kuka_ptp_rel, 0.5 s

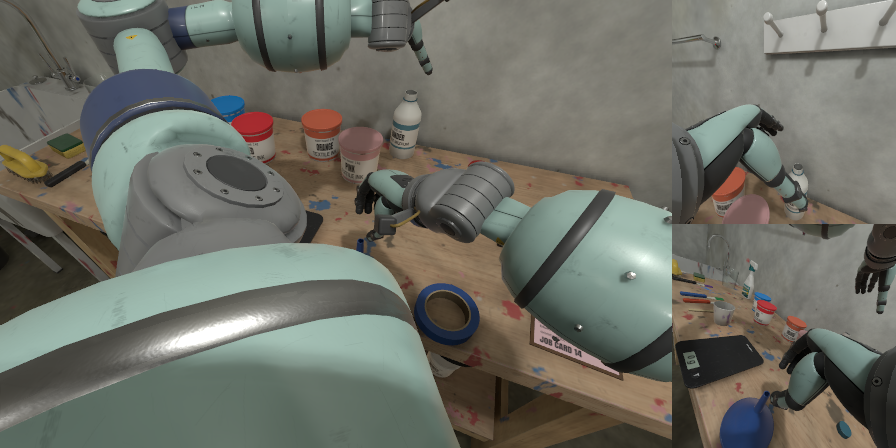R joints 82 -20 -93 88 -119 42 -138, 265 378 174, -16 25 -96, 18 96 22, 37, tips 15 21 124, 21 73 125, 4 73 126, -12 74 122. L joints 60 102 -55 124 29 -77 125, 474 611 346, 68 22 -70, -6 -93 -35, 96, tips 15 12 123, 21 -106 124, 4 -106 125, -13 -107 122. Torso joints 478. Camera 81 74 544, 26 63 -73, 92 -40 -1

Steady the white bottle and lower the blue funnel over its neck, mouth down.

R: PTP_REL {A1 -11.95, A2 0.32, A3 -0.43, A4 -1.16, A5 -8.73, A6 2.29, A7 -3.60}
R: GRIP(34.7)
R: SET_thumb({thumb_x 0.1, thumb_y 2.6, thumb_z -0.1})
R: SET_middle({middle_x 0.0, middle_y -0.7, middle_z 0.4})
R: SET_ring({ring_x 0.0, ring_y -2.4, ring_z 0.0})
L: PTP_REL {A1 0.08, A2 0.03, A3 0.13, A4 0.02, A5 0.15, A6 -0.07, A7 -0.16}
SET_torso({t1 -1.0})
